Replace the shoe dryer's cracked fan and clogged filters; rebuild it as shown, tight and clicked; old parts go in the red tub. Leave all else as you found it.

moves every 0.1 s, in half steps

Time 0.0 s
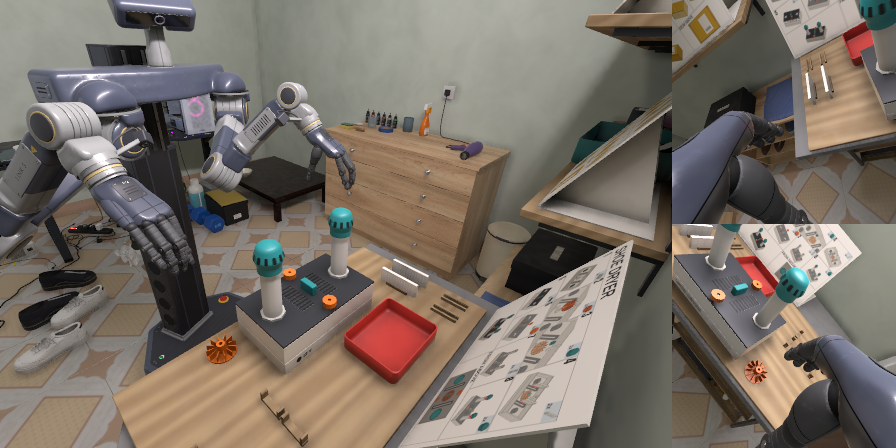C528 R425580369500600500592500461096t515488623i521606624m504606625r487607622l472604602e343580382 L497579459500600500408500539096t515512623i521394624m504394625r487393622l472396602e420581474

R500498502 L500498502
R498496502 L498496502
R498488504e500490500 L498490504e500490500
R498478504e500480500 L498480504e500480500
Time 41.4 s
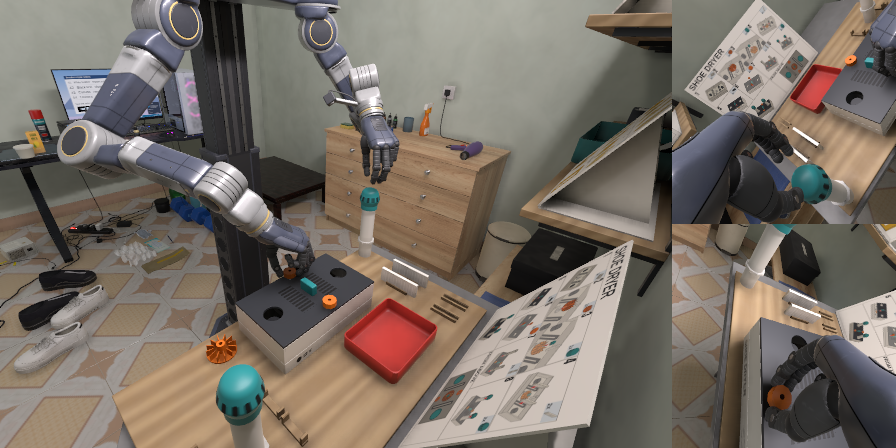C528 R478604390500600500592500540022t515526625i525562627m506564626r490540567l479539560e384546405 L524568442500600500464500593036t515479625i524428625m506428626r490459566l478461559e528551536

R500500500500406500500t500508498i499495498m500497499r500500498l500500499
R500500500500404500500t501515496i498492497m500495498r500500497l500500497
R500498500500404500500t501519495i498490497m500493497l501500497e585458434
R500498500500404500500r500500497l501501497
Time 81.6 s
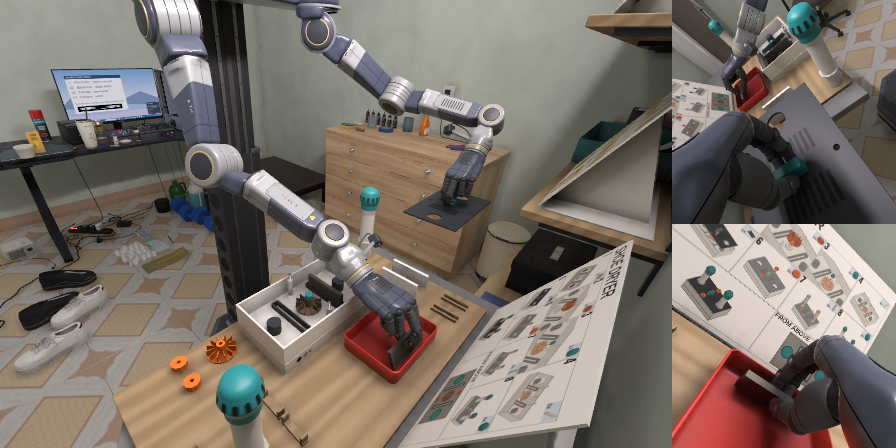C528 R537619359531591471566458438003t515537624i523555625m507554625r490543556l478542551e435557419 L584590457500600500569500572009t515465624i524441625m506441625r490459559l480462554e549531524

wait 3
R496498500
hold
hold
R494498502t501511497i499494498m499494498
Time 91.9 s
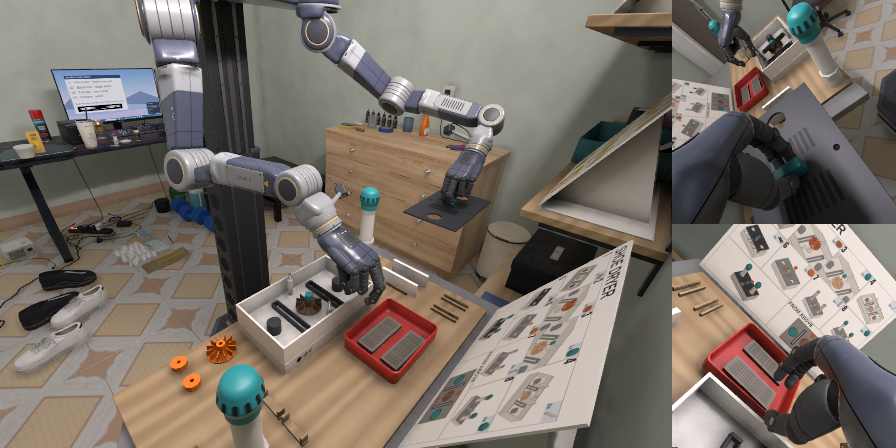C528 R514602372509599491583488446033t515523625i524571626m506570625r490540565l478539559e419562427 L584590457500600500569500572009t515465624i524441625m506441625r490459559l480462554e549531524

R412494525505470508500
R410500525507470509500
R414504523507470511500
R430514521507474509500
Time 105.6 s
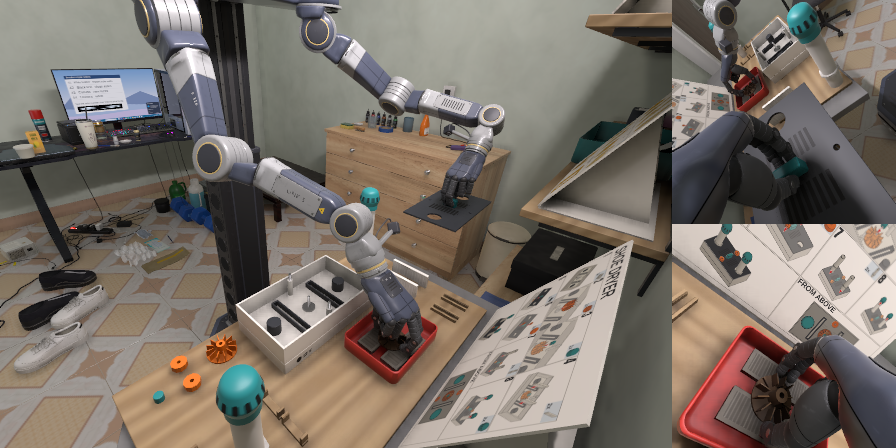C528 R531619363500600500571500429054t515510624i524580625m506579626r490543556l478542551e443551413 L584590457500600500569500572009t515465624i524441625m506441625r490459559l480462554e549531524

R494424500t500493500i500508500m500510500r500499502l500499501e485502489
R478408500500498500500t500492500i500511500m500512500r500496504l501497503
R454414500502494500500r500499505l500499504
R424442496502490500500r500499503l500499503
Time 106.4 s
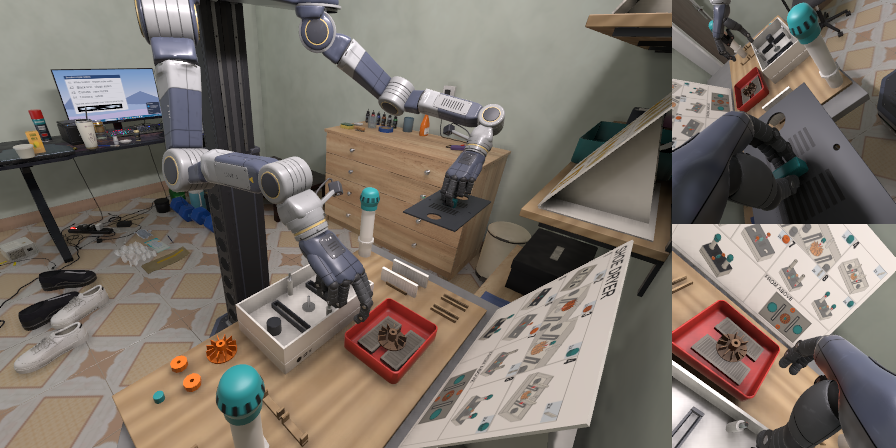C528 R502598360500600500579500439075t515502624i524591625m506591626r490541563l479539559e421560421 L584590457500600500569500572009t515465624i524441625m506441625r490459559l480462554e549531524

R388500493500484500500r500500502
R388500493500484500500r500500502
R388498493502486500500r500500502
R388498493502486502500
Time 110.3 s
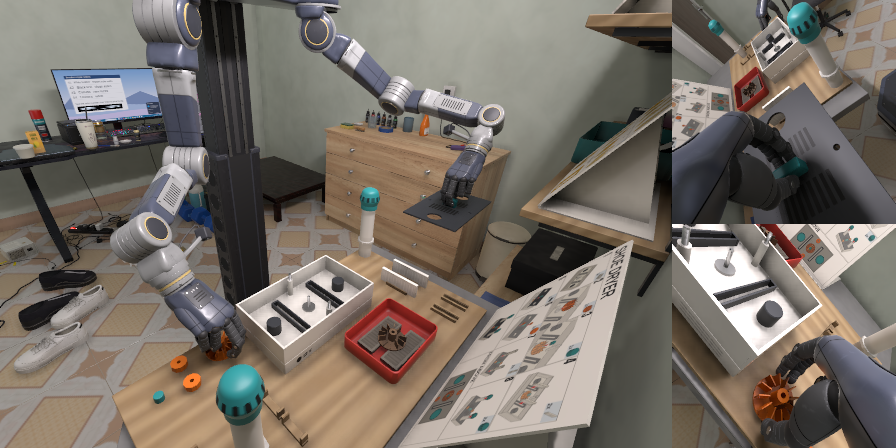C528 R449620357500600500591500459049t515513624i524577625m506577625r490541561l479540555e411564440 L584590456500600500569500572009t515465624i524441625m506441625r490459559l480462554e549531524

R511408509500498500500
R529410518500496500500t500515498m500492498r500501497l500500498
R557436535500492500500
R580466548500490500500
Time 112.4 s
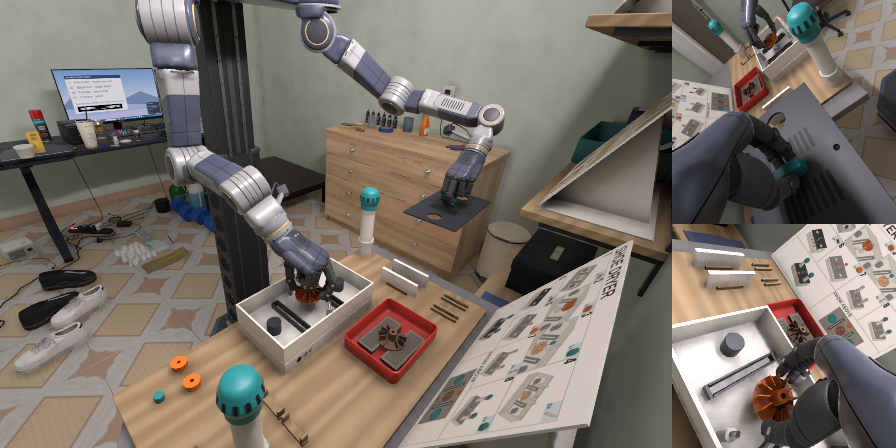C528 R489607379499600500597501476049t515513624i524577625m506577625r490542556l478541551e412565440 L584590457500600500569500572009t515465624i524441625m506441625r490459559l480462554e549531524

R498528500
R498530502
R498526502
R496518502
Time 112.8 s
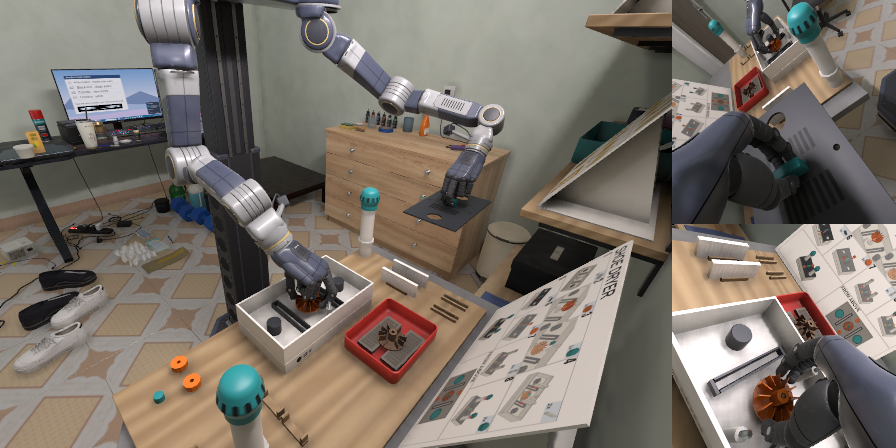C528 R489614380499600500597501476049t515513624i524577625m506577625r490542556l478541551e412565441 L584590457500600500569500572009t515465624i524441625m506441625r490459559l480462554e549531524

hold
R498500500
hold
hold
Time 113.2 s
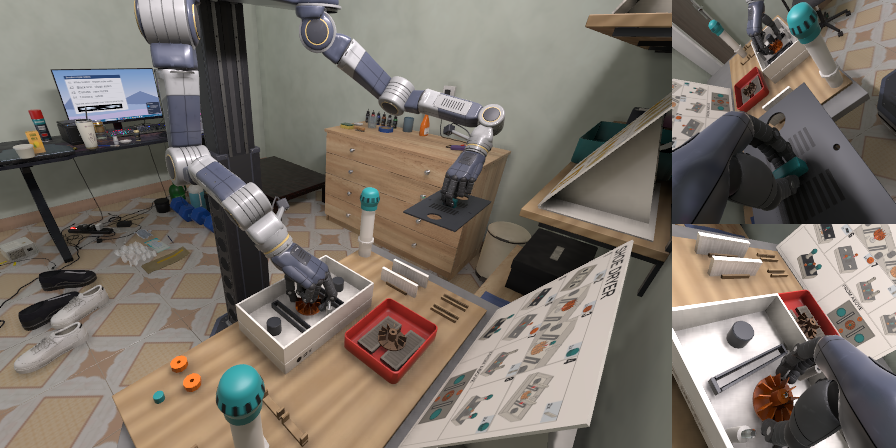C528 R489615379499600500597500476049t515513624i524577625m506577625r490542556l478541551e412565441 L584590457500600500569500572009t515465624i524441625m506441625r490459559l480462554e549531524

Rt500508500i500496500m500496500
Rt501500500i500499500m500499500
Rt500499500i500501500m500501500
R498492502t500498500i500503500m500503500
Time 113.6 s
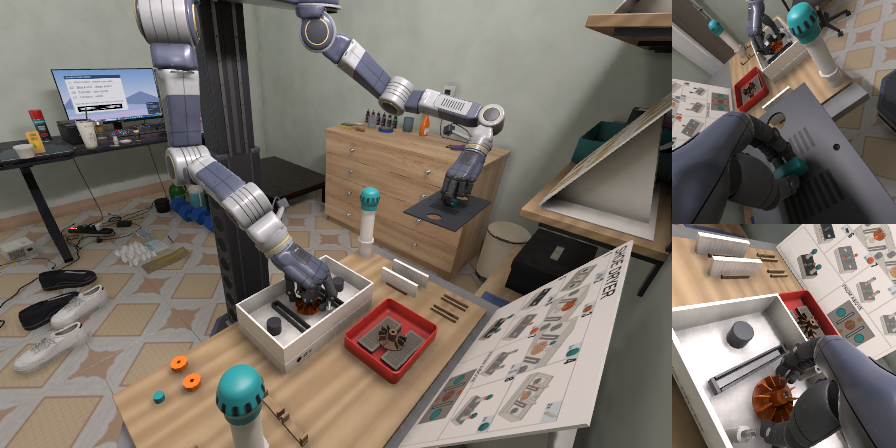C528 R489615379499600500597500476052t515511624i524578625m506578626r490542556l478541551e412565441 L584590457500600500569500572009t515465624i524441625m506441625r490459559l480462554e549531524

R498466502t500497500i500504500m500504500
R498446500t500496500i500506500m500506500r500499502l500499501
R496460500t500499500r500497503l500498505
Rr500499506l500499504
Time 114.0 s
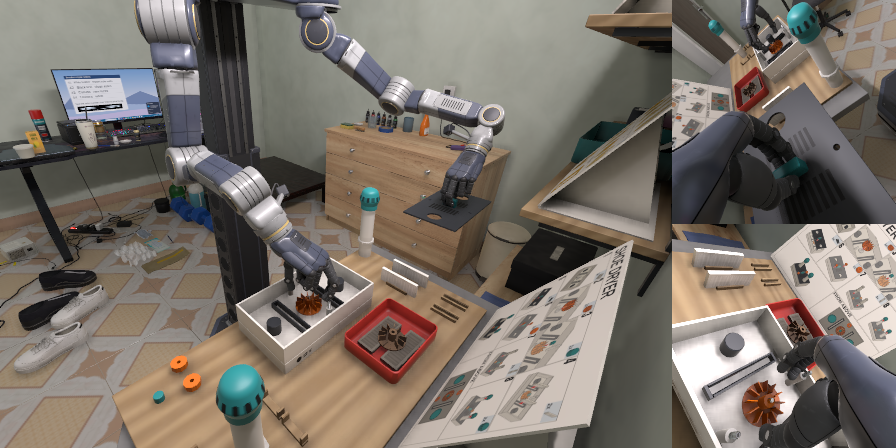C528 R489607380500600500597500476061t515508625i524584625m506584626r491541558l478540553e412565440 L584590457500600500569500572009t515465624i524441625m506441625r490459559l480462554e549531524

Rr500500504
R498500500r500499503l501500502
R496494498500504500500t500504500i500496500m500496500r500500505l501499505
R479474484500522500500t500512500i500488500m500488500
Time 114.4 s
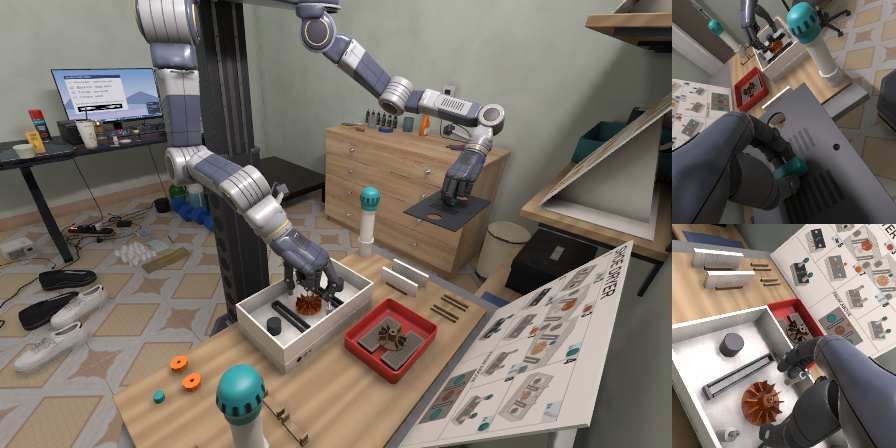C528 R489607379499600500597500476061t515509625i524584625m506584626r491540563l479539556e412565440 L584590457500600500569500572009t515465624i524441625m506441625r490459559l480462554e549531524

R458456469500540500500i500488500m500488500l500500502
R436458451500550500500t500510500i500495500m500494500
R419472437500554500500t500503500i500496500m500496500
R413486433500552500500t500503500
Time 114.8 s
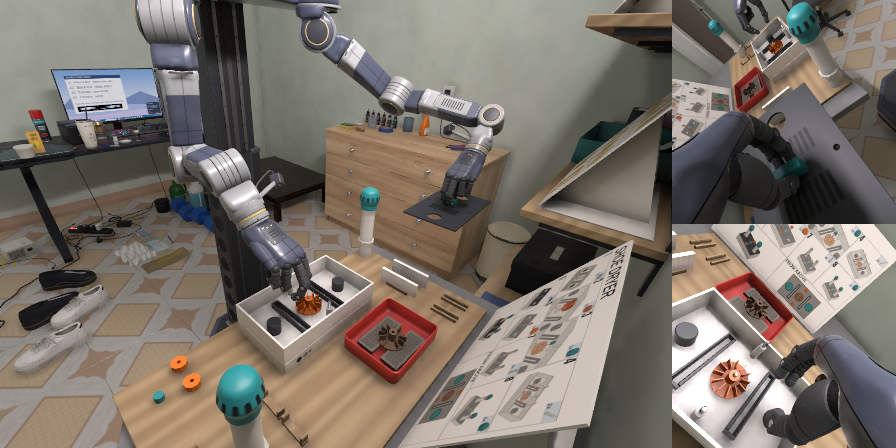C528 R479599371500600500585500447037t515521625i524573626m506573626r491540566l479539559e412565444 L584590457500600500569500572009t515465624i524441625m506441625r490459559l480462554e549531524

R411492431500550500500t500503499i499496499m500496499r500500499
R411496431500548500500t500501500i500499500m500499500r499500500
R413498429498548502500
R413500429498550502500e496500476
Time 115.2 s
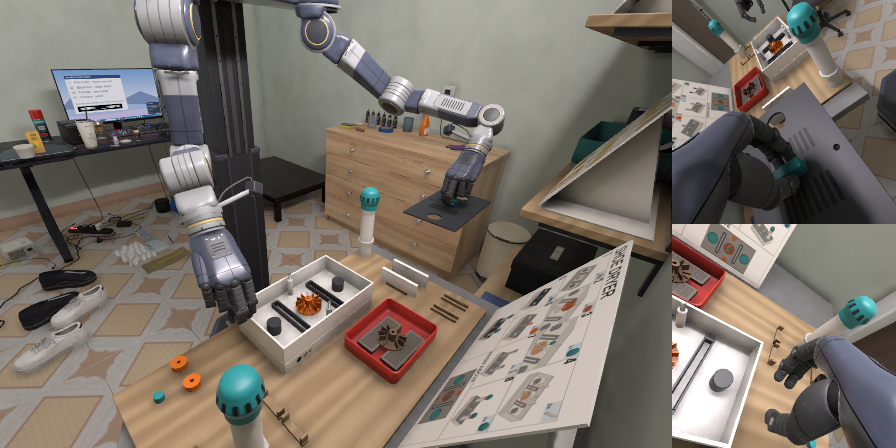C528 R460598356500600500559500420032t515523624i524570625m506570625r490540566l479539559e412565443 L584590457500600500569500572009t515465624i524441625m506441625r490459559l480462554e549531524

R413504431500550500500
R413516433500554500500
R419530437500558500500
R430550446498560502500
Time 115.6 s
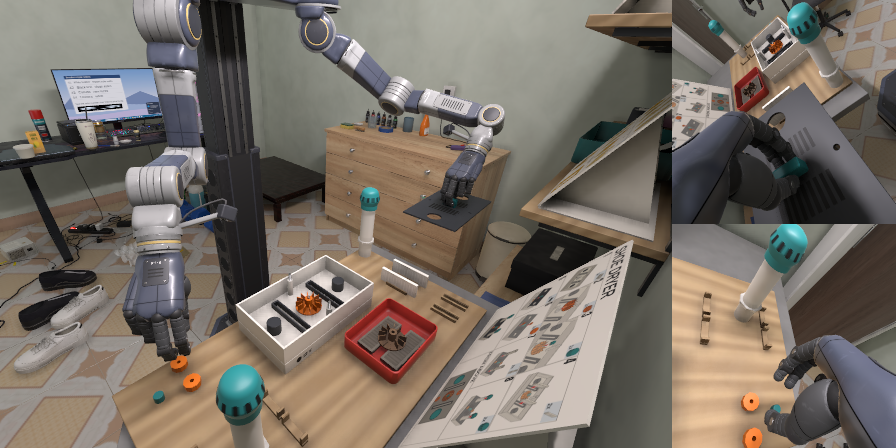C528 R440601339500600501518501402033t515523625i524570626m506570626r490540566l479539559e412564437 L584590457500600500569500572009t515465624i524441625m506441625r490459559l480462554e549531524

R445568458498560502500
R468576475498552502500
R485572489498540502500
R496544500500522500500
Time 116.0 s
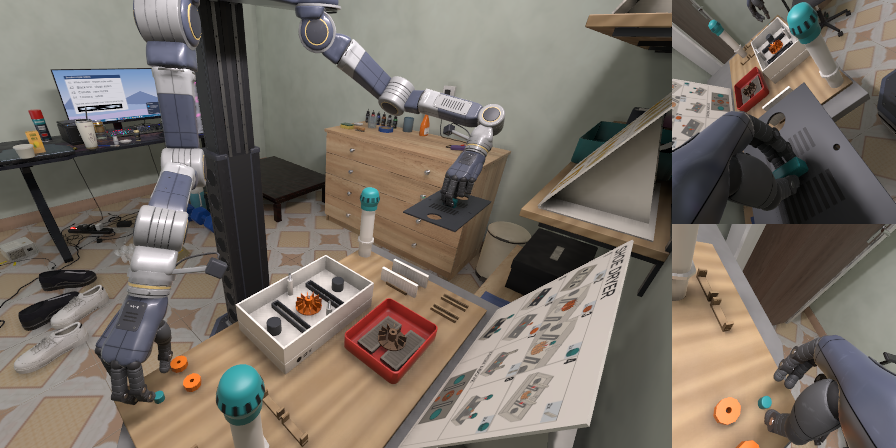C528 R431617332500600500479500402033t515523625i524570626m506570626r490540566l479539559e413564433 L584590456500600500569500572009t515465624i524441625m506441625r490459559l480462554e549531524

R500514502
hold
hold
R498512502t500505500i500495500m500495500
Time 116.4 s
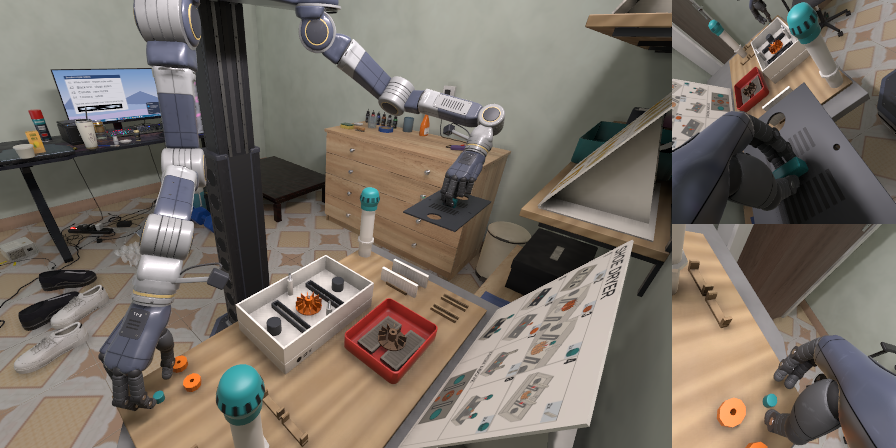C528 R431619332500600501476501403033t515523625i524570626m506570626r490540566l479539559e413564433 L584590457500600500569500572009t515465624i524441625m506441625r490459559l480462554e549531524

R496524504498500500500t500506500i500494500m500494500
R496524502i500494500m500494500
R496520502t500505500i500494500m500494500
R498510502t500505500i500494500m500494500
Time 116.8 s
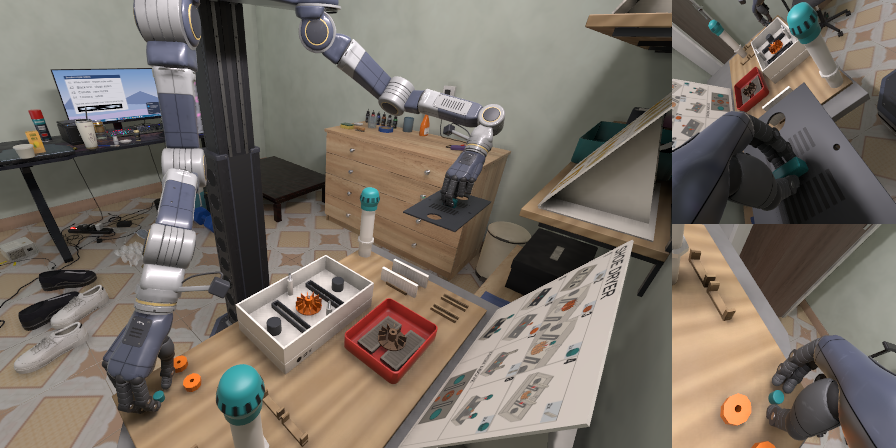C528 R431624332500600500476500403019t515529625i524563626m506563626r490540566l479539559e413564433 L584590456500600500569500572009t515465624i524441625m506441625r490459559l480462554e549531524

Rt500505500i500494500m500494500
R498500502t500505500i500494500m500494500
Rt500506500i500494500m500494500
Rt500503499i499498499m500498499
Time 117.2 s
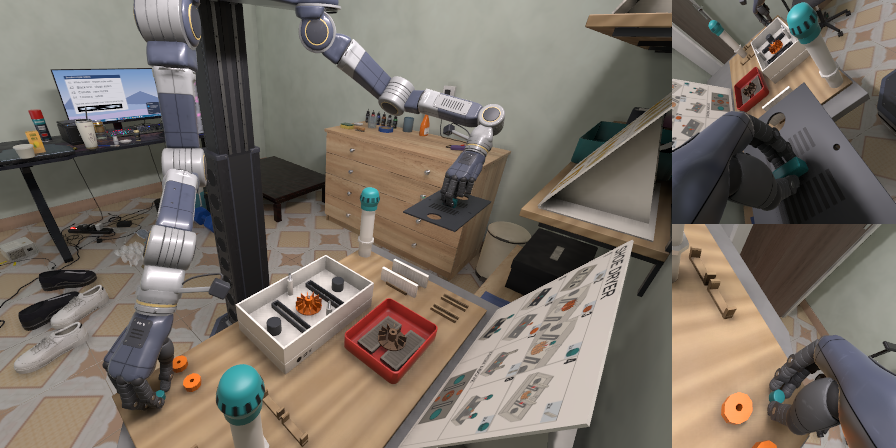C528 R431624333500600500476500403009t515533625i525556626m506557627r490540566l479539559e413564433 L584590457500600500569500572009t515465624i524441625m506441625r490459559l480462554e549531524

Rt500507497i499497498m500497497r500500499
Rt501512496i498496498m500495497r500500497l500500498
Rt501514496i499494498m500494497l501500497
Rr500500497
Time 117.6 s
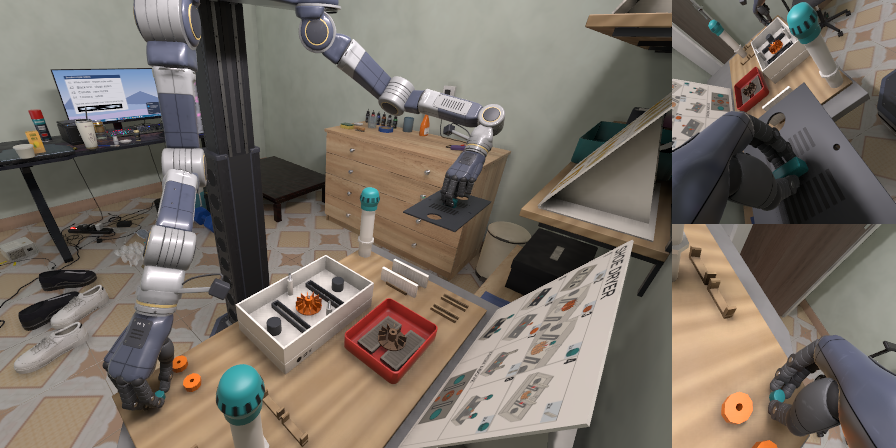C528 R431624333500600500476500403008t515534624i524557626m506556625r490540564l479539558e413564433 L584590457500600500569500572009t515465624i524441625m506441625r490459559l480462554e549531524

Rt501512496r500500497l501501497
R500494502500496500500
R502462504500480500500r500500497l500500498
R509428509500462500500r500501497l500500498
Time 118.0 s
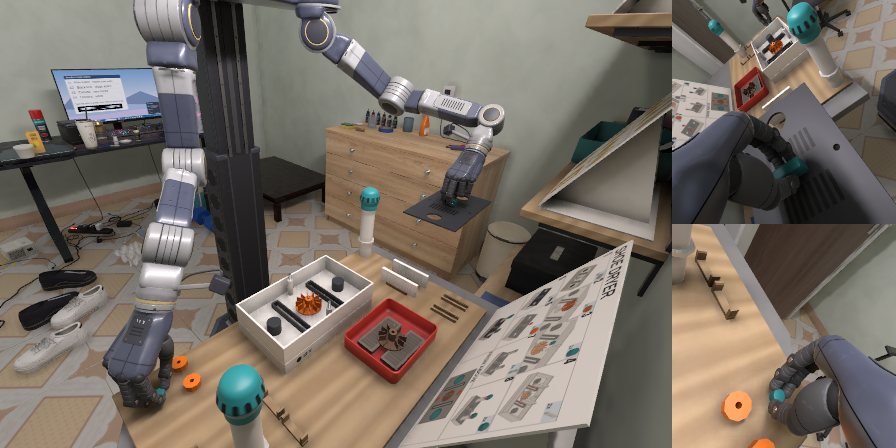C528 R431621333500600500482500402008t515534624i525556626m507556625r490540561l479540555e412564434 L584590456500600500569500572009t515465624i524441625m506441625r490459559l480462554e549531524

R524418524500450500500
R543426538500442500500r500501497l500501498
R560444551500438500500
R573460562500438500500
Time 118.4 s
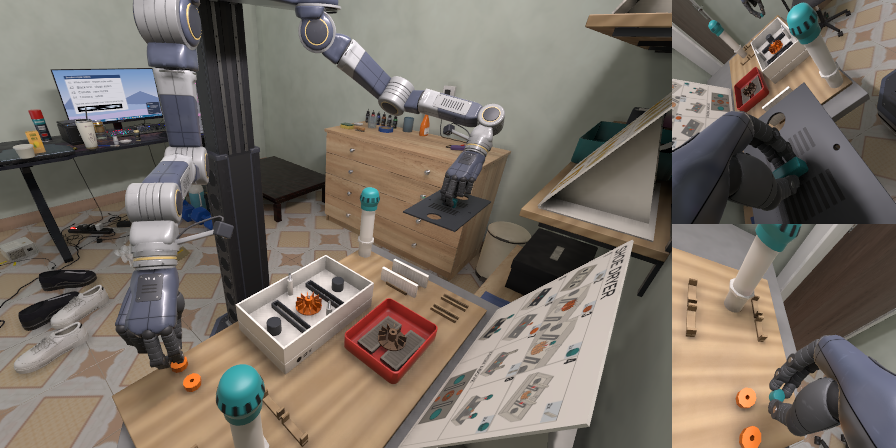C528 R440605340500600499523499403007t515534624i525556626m507556625r490541557l478541552e412565440 L584590457500600500569500572009t515465624i524441625m506441625r490459559l480462554e549531524

R581476567502442500500r500501499l500501499
R583488569502446498500
R583494571500448498500
R583498571500450500500r500501499
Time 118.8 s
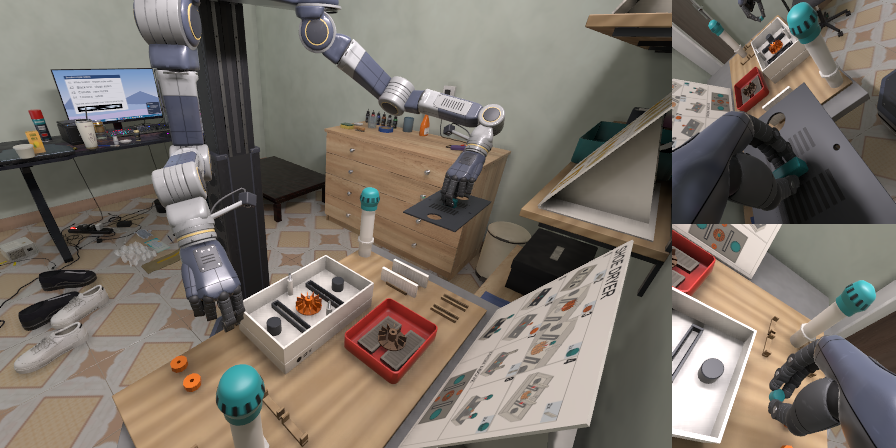C528 R459602355500600499561499421007t515534624i525556626m507556625r490542556l478542551e412565445 L584590456500600500569500572009t515465624i524441625m506441625r490459559l480462554e549531524

R583498569502450500500
R583500569502450498500
R583502569500450498500
R579506568500450500500
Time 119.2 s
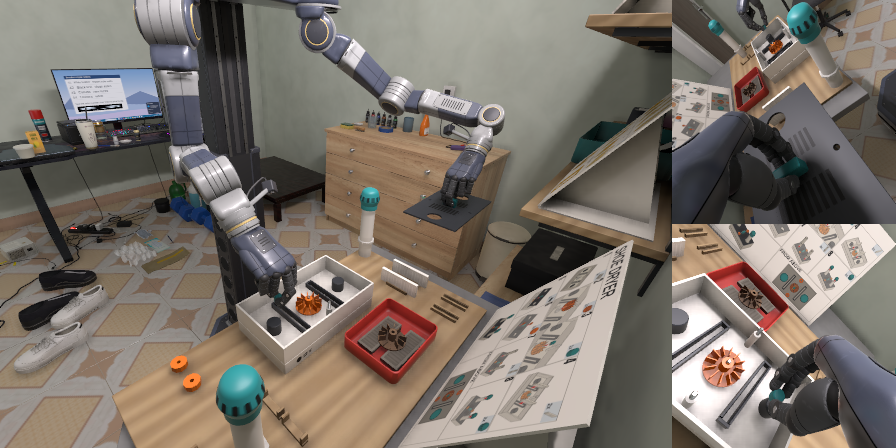C528 R478602370500600499586500449007t515534624i525556626m507557625r490543556l478542551e412565445 L584590457500600500569500572009t515465624i524441625m506441625r490459559l480462554e549531524

R566512557500454500500
R551518542500460498500
R526512524502476498500
hold
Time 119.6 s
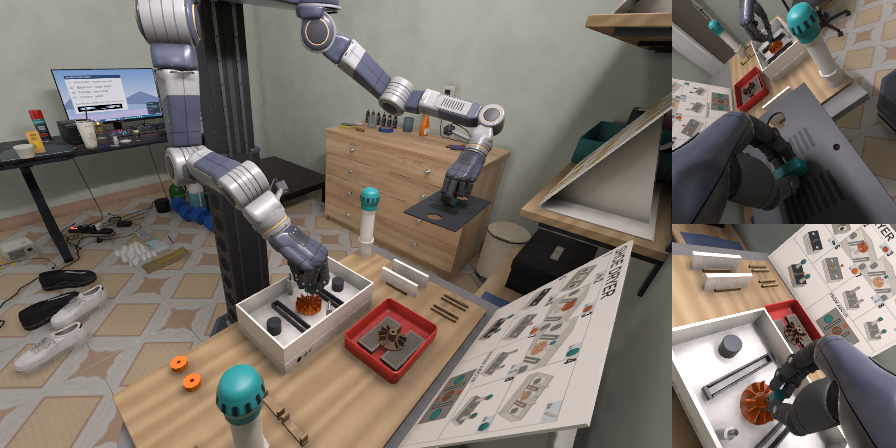C528 R489605380500600500597500476007t515534624i525556626m507557625r490543556l478542551e412565440 L584590457500600500569500572009t515465624i524441625m506441625r490459559l480462554e549531524

R498500500
R496500500
hold
hold
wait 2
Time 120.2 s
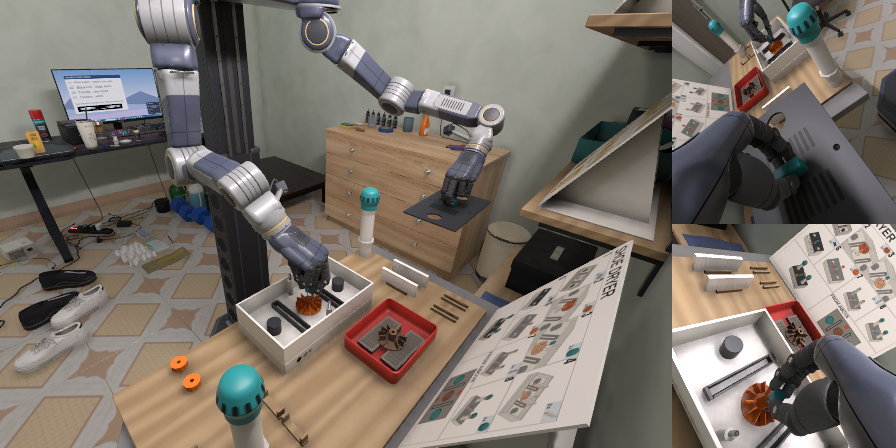C528 R489605380500600500597500476007t515534624i525556626m507556625r490543556l478542551e412565440 L584590457500600500569500572009t515465624i524441625m506441625r490459559l480462554e549531524

hold
R496510500
R496520500500498500500
R498518500
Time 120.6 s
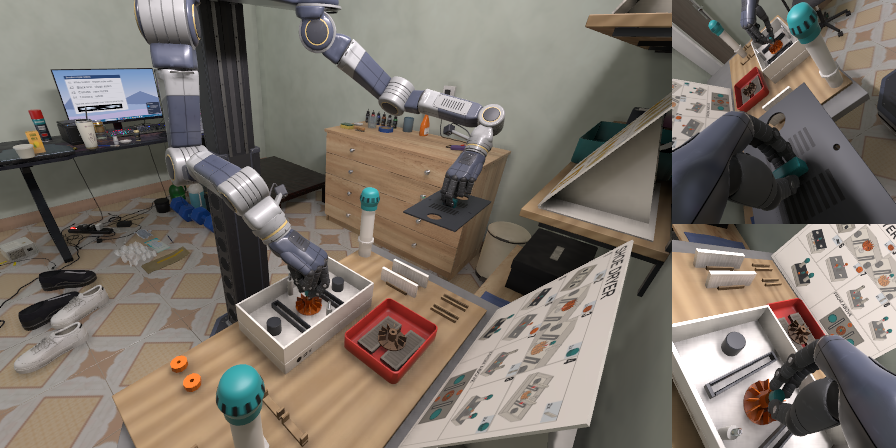C528 R489608380500600500597500476007t515534624i525556626m507556625r490543556l478542551e412565440 L584590457500600500569500572009t515465624i524441625m506441625r490459559l480462554e549531524

R498510500
R498508500
R498508500
hold
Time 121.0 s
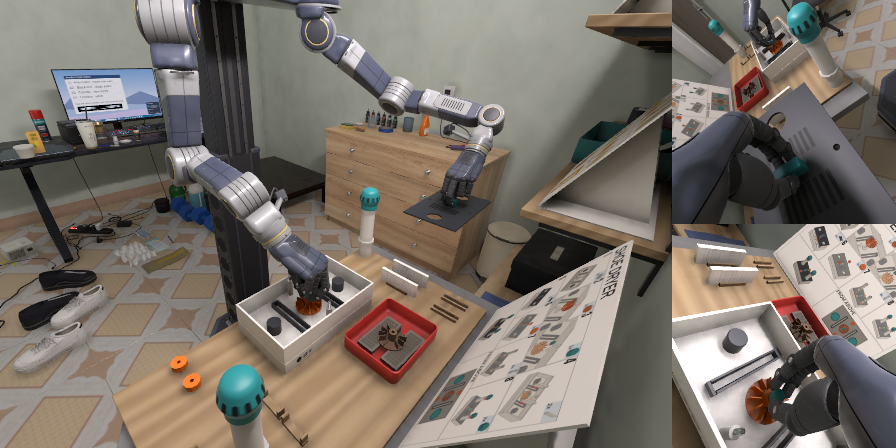C528 R489610379500600500597500476008t515534624i525556626m507556625r490543556l478542551e412565440 L584590457500600500569500572009t515465624i524441625m506441625r490459559l480462554e549531524

hold
Rt501509497i498495498m499496498
Rt500503499i499498499m500498499
Rt500499500i500501500m500501500
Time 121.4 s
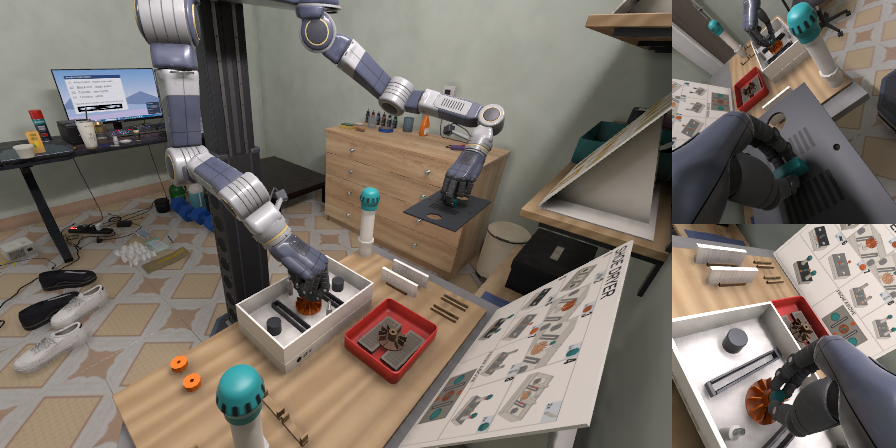C528 R489610379500600500597500477009t515533624i524557625m506557625r490543556l478542551e412565440 L584590457500600500569500572009t515465624i524441625m506441625r490459559l480462554e549531524

R496496502t500498500i501502500m500502500
R496486502t500497500i500503500m500503500
R500478500t500496500i500504500m500504500
R516482495t500495500i500508500m500508500r500500503l501498502e500498474
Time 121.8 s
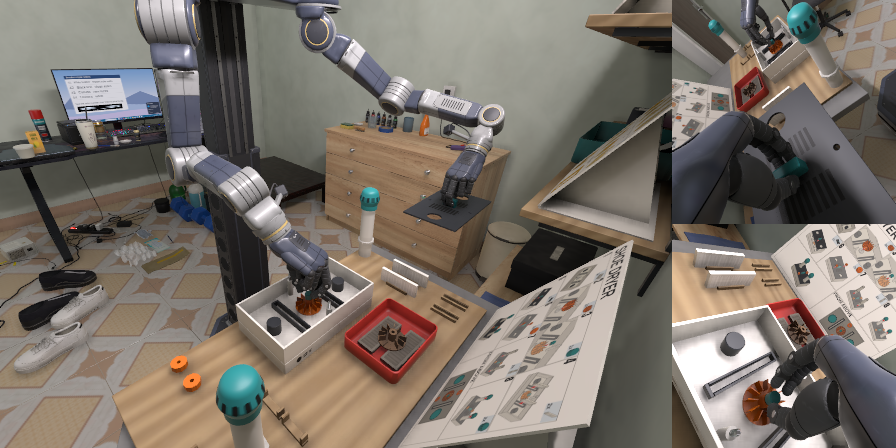C528 R490607379500600500597500476017t515529624i524561626m506561626r490543556l478542551e412565440 L584590457500600500569500572009t515465624i524441625m506441625r490459559l480462554e549531524

R531490492t500497500i500507500r500499503l501498505e503496462
R521500494i499504500m500504500r500498507l500499504e502496472
R506506498r500499504l500499502
R498508500r500500504l500500502
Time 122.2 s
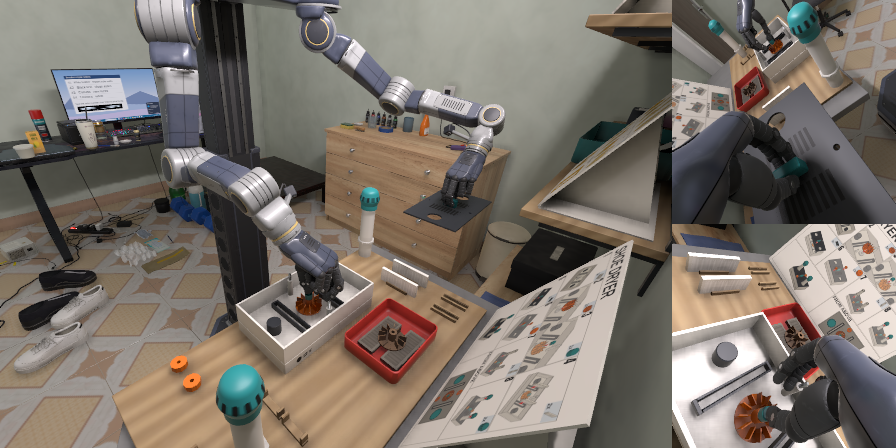C528 R494607378500600500597500476025t515527624i524566626m506567626r490541562l478539556e413564435 L584590456500600500569500572009t515465624i524441625m506441625r490459559l480462554e549531524

R496508502r500500502
R496510502r500500502
R498512502r500500502l500500502
R498512500
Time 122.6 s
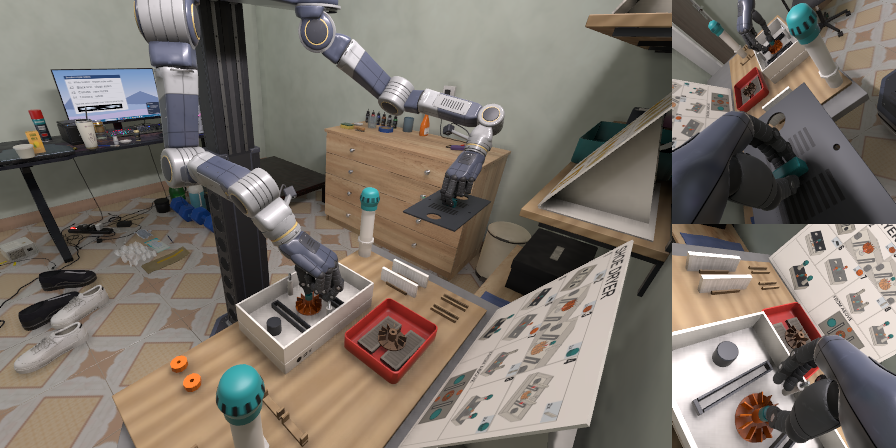C528 R494607378500600500597500476025t515527624i524566625m506567626r490541565l478539558e413564435 L584590457500600500569500572009t515465624i524441625m506441625r490459559l480462554e549531524

R498510500r500499501
R496500502t499501500r500499501l501500501
R494492504
R480494504
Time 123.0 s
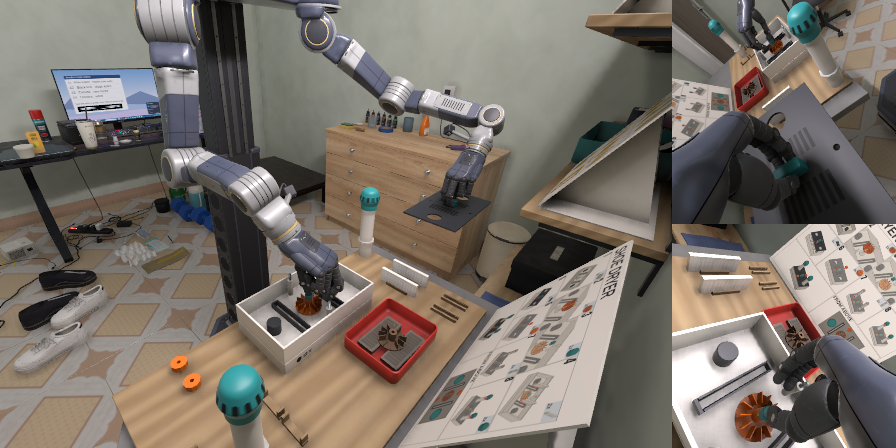C528 R493607378500600500597500477024t515528624i524566625m506567626r490540566l479539559e413564435 L584590456500600500569500572009t515465624i524441625m506441625r490459559l480462554e549531524

R465500509
R471502510
hold
hold
